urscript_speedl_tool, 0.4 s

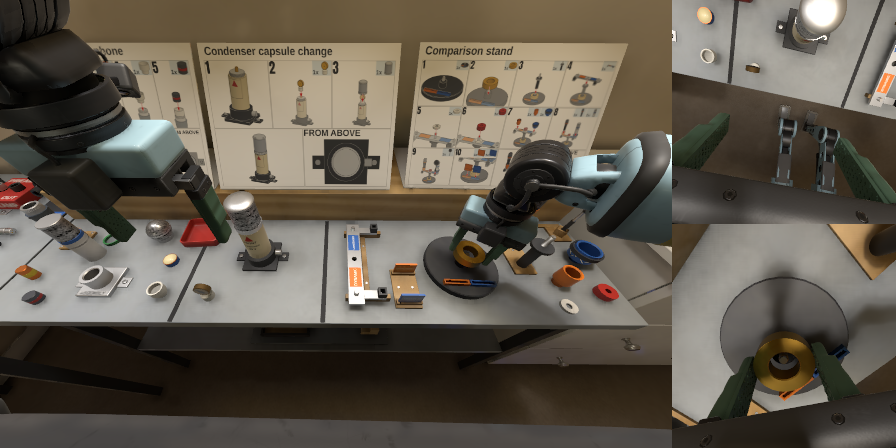R 289 402 273, -1 100 1, 84 1 -55, 57. L -195 204 169, 0 100 0, 100 0 -2, 110. Base. Head 1 49. Camera 466, 0 75 66, 100 0 0

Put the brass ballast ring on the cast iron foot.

speedl(in_tool([0.000, 0.001, 0.025, 0.00, 0.00, 0.00]), a=5) # right
rq_move(145) # right
speedl(in_tool([0.000, 0.000, 0.000, 0.00, 0.00, 0.00]), a=5) # left
rq_move(0) # left
set_base([0.000, 0.000, 0.000])
set_head([0.00, 0.00])
